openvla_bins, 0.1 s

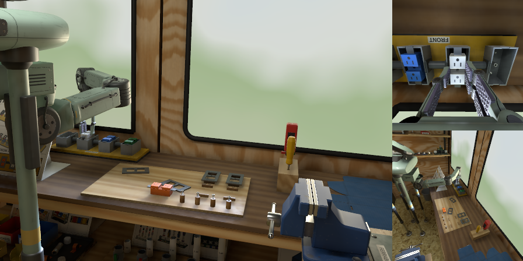R -489 -2 1692, -4 97 24, -97 -10 22, 32. Base. Camera 529, 4 -97 -24

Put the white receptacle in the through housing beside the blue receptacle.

127 129 128 128 128 128 50 128 128 128
